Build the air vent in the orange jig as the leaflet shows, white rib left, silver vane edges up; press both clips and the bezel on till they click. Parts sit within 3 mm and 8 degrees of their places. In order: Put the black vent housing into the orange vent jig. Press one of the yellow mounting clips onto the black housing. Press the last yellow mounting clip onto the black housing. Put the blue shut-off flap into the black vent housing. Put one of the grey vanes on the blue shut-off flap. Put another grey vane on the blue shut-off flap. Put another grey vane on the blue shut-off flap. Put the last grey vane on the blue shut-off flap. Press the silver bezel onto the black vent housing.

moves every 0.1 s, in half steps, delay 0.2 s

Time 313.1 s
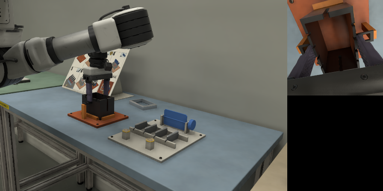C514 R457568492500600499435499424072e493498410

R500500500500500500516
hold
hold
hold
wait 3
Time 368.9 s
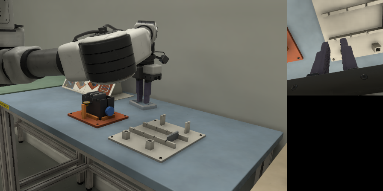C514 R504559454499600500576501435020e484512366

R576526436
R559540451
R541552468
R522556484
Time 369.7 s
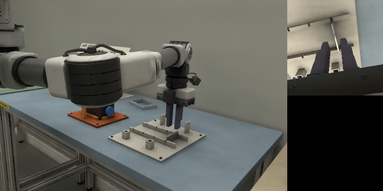C514 R526573436500600500576500435020e480521358

hold
R500504500
R500516500498500500500
R500528500
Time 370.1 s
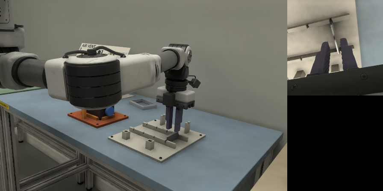C514 R526574435500600500576500435020e480521358

R500530502
R500526500
R500514500
hold
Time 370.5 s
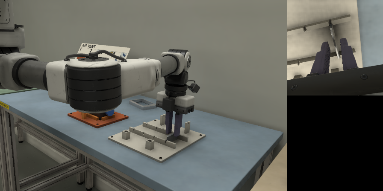C514 R526579435500600499576500435020e480523358

R500500500
R500500500500500500480
hold
hold
hold
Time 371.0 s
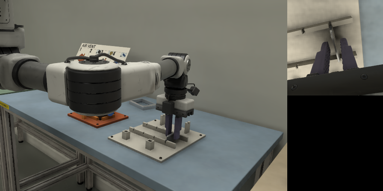C514 R526581435500600499576500435020e480524358

hold
hold
R500498500
R500478500e500498500
R500454500
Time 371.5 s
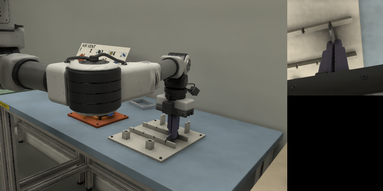C514 R526581435500600499576500435002e480524358

R497424504
R488408510
R468408526
R448424543
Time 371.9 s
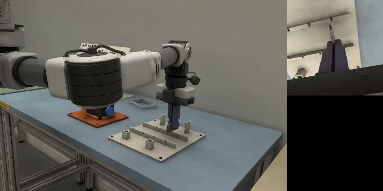C514 R526569436500600500576499435002e480521359

R431452557
R419478565
R414494570
R414498572
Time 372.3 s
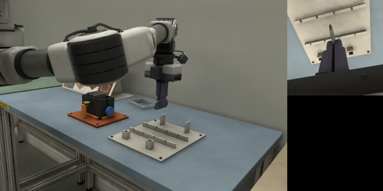C514 R514556445501600499576499435002e481512362

R414500572502500500500
R414502570
R414500570
R414500572e527488567
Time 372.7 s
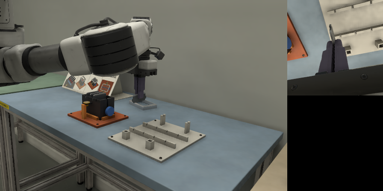C514 R496555460501600499576499435002e485508370

R414500572e527490577
R414502570
R415500568
R421504566
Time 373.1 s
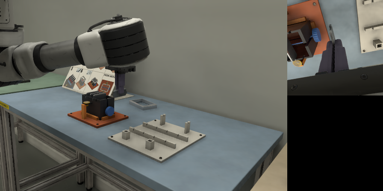C514 R478555475501600499576499435002e491505384

R444516546
R469526524
R490520508
R497508504
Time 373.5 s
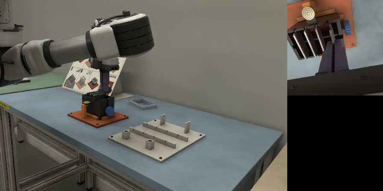C514 R464558486501600499576499435002e494502401

hold
hold
R500510500
R500518500
R500522500
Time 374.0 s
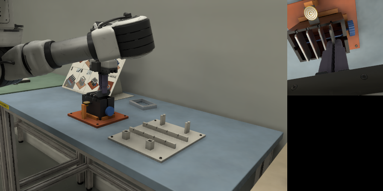C514 R463559486501600499576499435002e494503402

R500518500
R500516500
R500514500
hold
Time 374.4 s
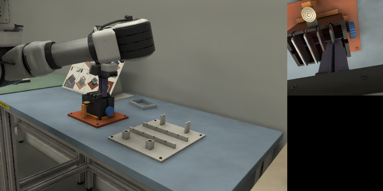C514 R463563486501600499576499435002e495505402

hold
R500504500500500500511
hold
hold
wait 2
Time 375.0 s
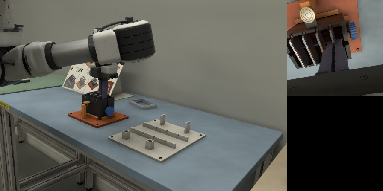C514 R463565486500600499576499435002e495505403

hold
hold
hold
R500474500
R502450502500498500500
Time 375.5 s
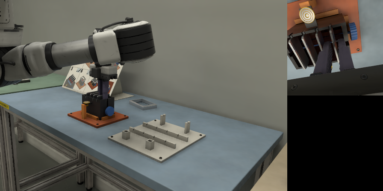C514 R463565486500600499576499435013e495505402

R510434512500490500500
R521436527500480500500
R532460541500470500500
R539486551500464500540
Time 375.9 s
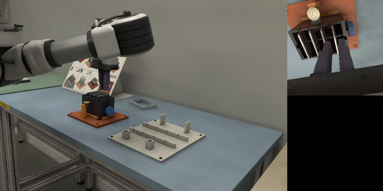C514 R464555488501600499579499438013e494502403

R542502555500460500540
R542504555500460500540e506524548
R540504553500460500540
R540504553500460500540
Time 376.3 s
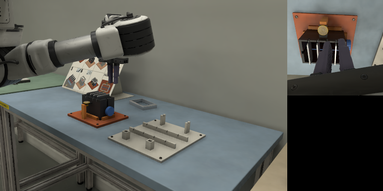C514 R472552499500600499592500461013e495502411

R542504555500460500540
R542504555500460498540
R542504555500460498540
R542502555502460500540
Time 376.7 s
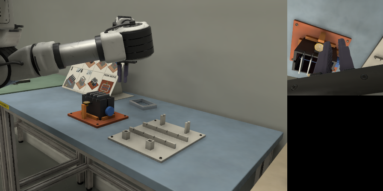C514 R481552510499600499599500489015e495506421

R542504555502460500540
R542504554500460498540
R540504553500460498538
R542504555502460498500
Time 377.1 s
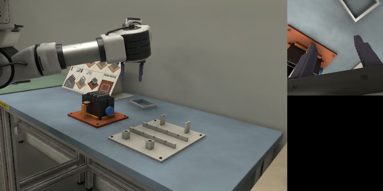C514 R490553522499600499598501519073e494508432

R542508555502460500500
R540516553500462500500
R532540543500470498500
R523562529500478498500
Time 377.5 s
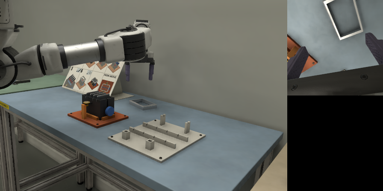C514 R498554533499600500589501546104e490510443

R513576515
R503576505
R500570502
R500558500
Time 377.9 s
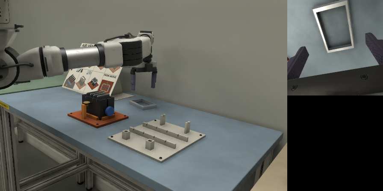C514 R502567539500600499582501557104e488515450

R500534500
hold
hold
R500498498500498500500
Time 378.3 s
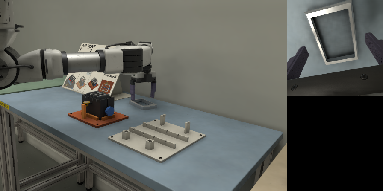C514 R502577539500600500582500557104e489521450

hold
hold
R502512502
R502524502502500500500
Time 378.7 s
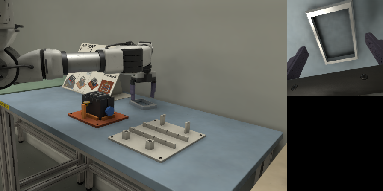C514 R502577539500600500582500558104e489521450

R502532502
R502532500
R500528500500498500500
R500520500
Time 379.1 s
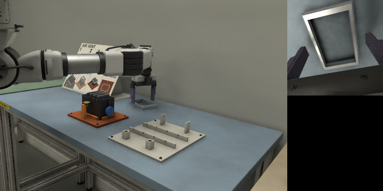C514 R503582539500600500582500558104e489523450

R500510500
R500504500
hold
hold
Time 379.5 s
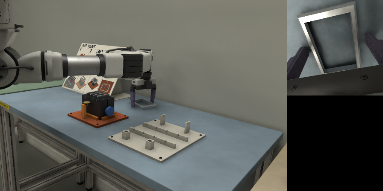C514 R503585539500600500581500559104e489525450

R500500500500500500460
R500500500500500500460
R500500500500500500460
hold
R500500500500500500460
R500500500500500500460
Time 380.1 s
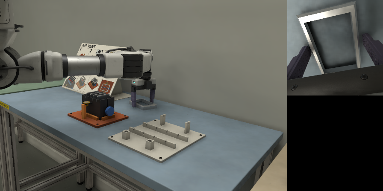C514 R503585539500600500581500559087e489525450

R500496500500500500490
R500476500500500500490
R500450500500500500490
R498420500
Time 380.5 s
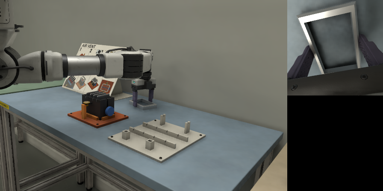C514 R503585539500600500581500559079e489525450

R495402495
R481396482500498500500
R466404465500496500500e509458465
R448426446500492500500e517470448
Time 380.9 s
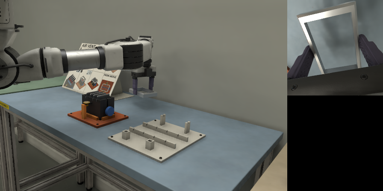C514 R502568538500600501581500559079e489518449

R434450433498490500500e519480437
R426474424498488500500
R422490421498488502500
R421498418500488502500
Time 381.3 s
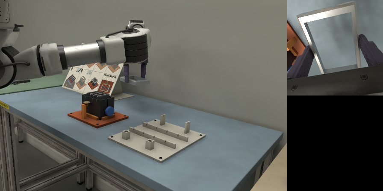C514 R490554527501600501577499563079e492511439

R421498418500488502500
R419500418498488502500
R418500420498488502500
R420502420498488502500
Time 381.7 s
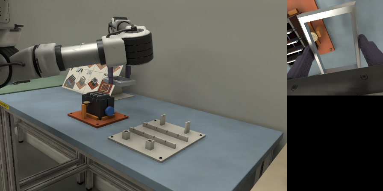C514 R474553510501600501572499570079e495510424

R427506426500490502500
R449522449500494502500
R473534474498496502500
R489528492
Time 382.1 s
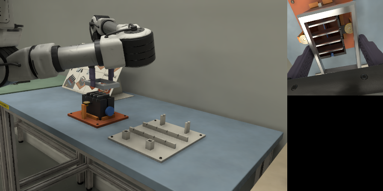C514 R459554494501600500566499575079e496509414

hold
hold
hold
R500502500502500500500
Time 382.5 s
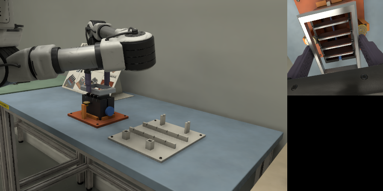C514 R457558492500600499565500576079e497512412

R500504498502498500500
R500508498
R500510500500498502500
R500512500
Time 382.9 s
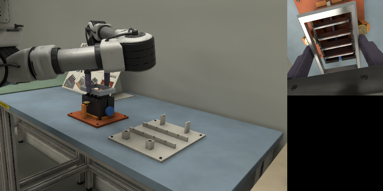C514 R457559492500600500565500576079e497512412

R500512500
R500512500
R500512500
R500512500
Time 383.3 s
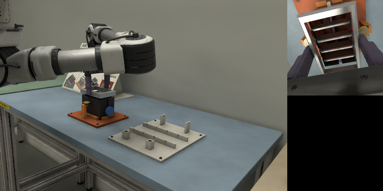C514 R457561492499600500564501577079e497514411

R500512500
R500510500
R500510500
R500512500
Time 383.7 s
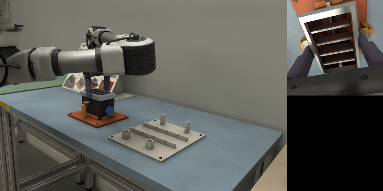C514 R457564492499600500564501577079e497515411

R500512500
R500516500
R500522500
R500526500
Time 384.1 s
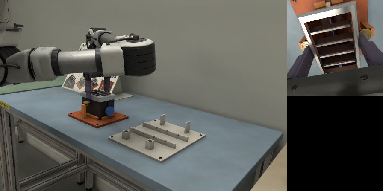C514 R457565492499600500564500577079e497515411

R500530500
R500534500
R500502500
hold
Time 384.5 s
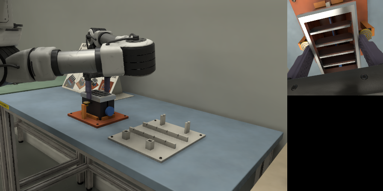C514 R457565492500600500564500577079e497516411

hold
hold
hold
hold
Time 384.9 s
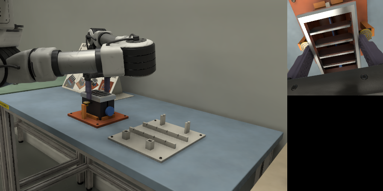C514 R457565492500600501564500577079e497516411

R500500500500500500521
hold
hold
hold
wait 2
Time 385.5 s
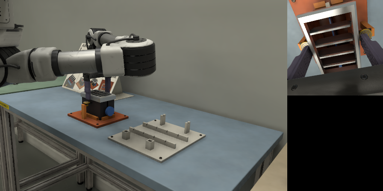C514 R457565492500600501564500577095e497516411

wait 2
R500482500
R500460500
R500436500
R500422498
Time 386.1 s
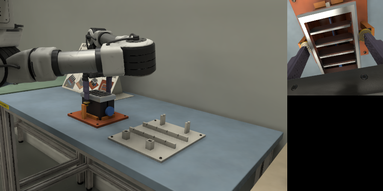C514 R457564492500600501564500577100e497515411

R498414500e486430497
R498416500e483424494
R498432500e486446497
R500452500e492472500
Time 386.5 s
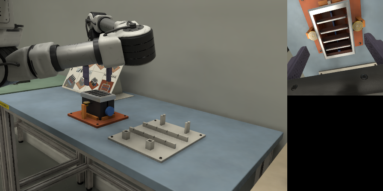C514 R457549492500600501564500577100e495505411

R502476500
hold
R500500500
R500500500
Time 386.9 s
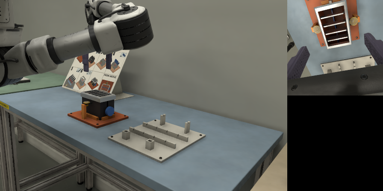C514 R457538492500600501564500577100e493497411

hold
hold
hold
hold
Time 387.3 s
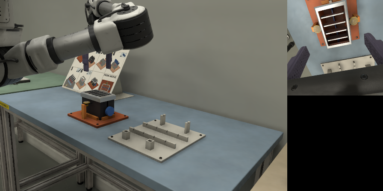C514 R457538492500600500564500577100e493497411

hold
hold
hold
hold
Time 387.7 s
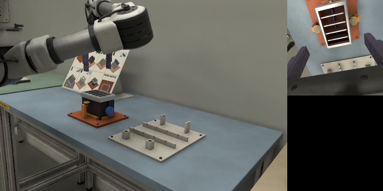C514 R457538492500600500564500577100e493497411

done
